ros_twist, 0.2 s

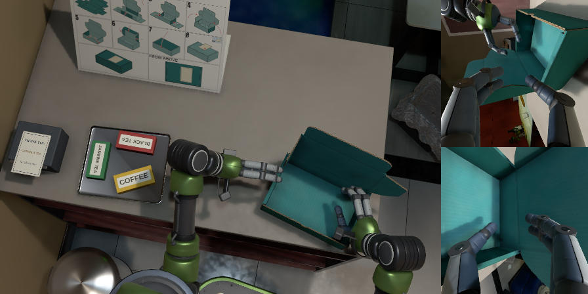R 472 -79 113, 71 48 -52, 61 -4 80, 50, tips 0 -39 147, 12 26 146, -12 31 147. L 467 111 141, 21 -95 -22, 13 25 -96, 36, tips 0 27 146, 12 -26 147, -12 -26 147. Base. Camera 134 137 1365, 28 9 -96, 33 -94 0

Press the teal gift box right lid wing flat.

right_twist: {linear: {x: -0.014, y: -0.169, z: 0.067}, angular: {x: 0.44, y: -0.33, z: 0.15}}
right_gripper: {position: 0.037}
right_thumb: {thumb_x: 0.000, thumb_y: 0.000, thumb_z: 0.000}
right_index: {index_x: 0.000, index_y: 0.000, index_z: 0.000}
right_middle: {middle_x: 0.000, middle_y: 0.000, middle_z: 0.000}
left_twist: {linear: {x: -0.020, y: -0.091, z: -0.026}, angular: {x: 0.62, y: -0.11, z: -0.13}}
left_gripper: {position: 0.036}
left_thumb: {thumb_x: 0.000, thumb_y: 0.000, thumb_z: 0.000}
left_index: {index_x: 0.000, index_y: 0.000, index_z: 0.000}
left_middle: {middle_x: 0.000, middle_y: 0.000, middle_z: 0.000}
cmd_vel: {linear: {x: 0.000, y: 0.000}, angular: {z: 0.00}}
